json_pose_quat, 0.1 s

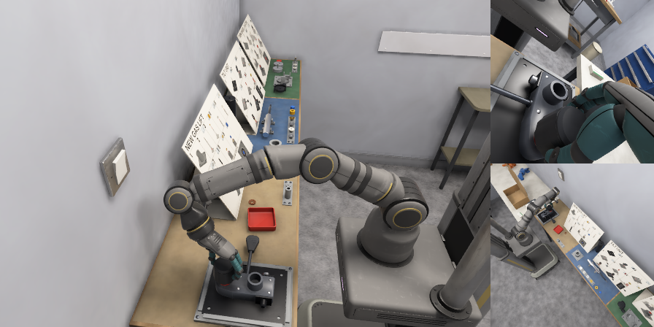R 477 163 97, -1 2 -100, -90 43 2, 53, tips 12 6 104, 20 72 105, 6 71 105. Base. Camera 371 668 807, 9 -79 -61, -99 -12 1
{"arm": {"position": [0.477, 0.163, 0.097], "rotation": [0.000, -0.535, 0.845, 0.010], "gripper": 0.053, "thumb": [0.012, 0.006, 0.104], "index": [0.020, 0.072, 0.105], "middle": [0.006, 0.071, 0.105]}, "base": [0.000, 0.000, 0.000]}

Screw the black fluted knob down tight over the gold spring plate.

{"arm": {"position": [0.476, 0.163, 0.098], "rotation": [0.000, -0.523, 0.852, 0.009], "gripper": 0.048, "thumb": [0.013, 0.006, 0.104], "index": [0.020, 0.067, 0.105], "middle": [0.006, 0.066, 0.105]}}
